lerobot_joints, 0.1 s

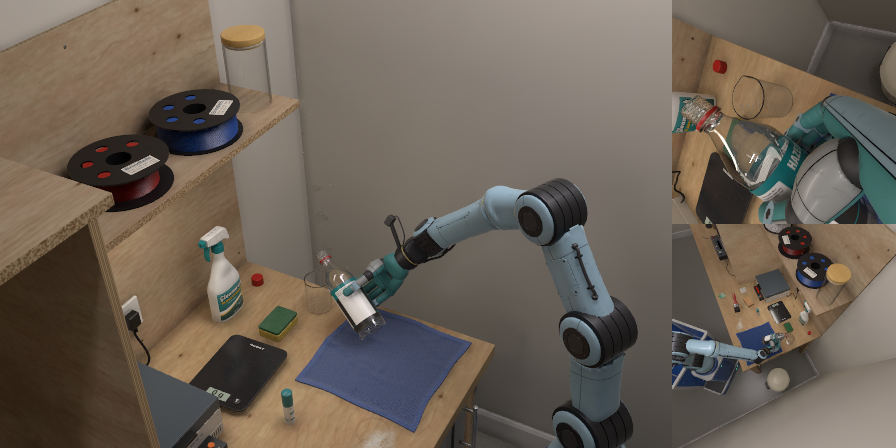R joints -19 6 21 105 68 41 19, 778 384 123, -26 92 -28, 64 -6 -77, 59, tips 17 16 148, 25 93 149, 4 92 149, -15 91 145, -33 90 130. Camera -717 724 1400, 80 -17 -57, -25 -97 -5
{"j1.pos": -19.2, "j2.pos": 6.2, "j3.pos": 20.9, "j4.pos": 105.0, "j5.pos": 68.3, "j6.pos": 40.8, "j7.pos": 19.2, "grip.pos": 52, "thumb_x.pos": 16.6, "thumb_y.pos": 15.6, "thumb_z.pos": 147.8, "index_x.pos": 25.1, "index_y.pos": 92.7, "index_z.pos": 149.3, "middle_x.pos": 4.2, "middle_y.pos": 92.0, "middle_z.pos": 149.2, "ring_x.pos": -15.0, "ring_y.pos": 91.4, "ring_z.pos": 144.8, "little_x.pos": -32.8, "little_y.pos": 90.0, "little_z.pos": 130.0}

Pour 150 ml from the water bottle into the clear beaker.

{"j1.pos": -19.2, "j2.pos": 7.2, "j3.pos": 19.1, "j4.pos": 104.7, "j5.pos": 63.4, "j6.pos": 42.6, "j7.pos": 25.6, "grip.pos": 39, "thumb_x.pos": 21.6, "thumb_y.pos": 40.6, "thumb_z.pos": 143.8, "index_x.pos": 25.1, "index_y.pos": 78.5, "index_z.pos": 147.2, "middle_x.pos": 4.6, "middle_y.pos": 83.3, "middle_z.pos": 147.7, "ring_x.pos": -14.2, "ring_y.pos": 85.4, "ring_z.pos": 143.9, "little_x.pos": -32.8, "little_y.pos": 89.8, "little_z.pos": 130.0}
